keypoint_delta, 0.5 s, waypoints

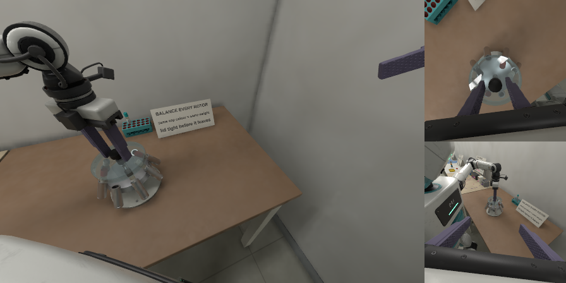R 249 60 162, -86 48 19, 26 8 96, 128. L -274 304 269, 0 100 0, 98 0 -20, 54. Base. Camera 474, 0 69 73, 100 0 0

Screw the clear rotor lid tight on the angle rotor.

R500500500 L504434456501498539498498514 B500500500
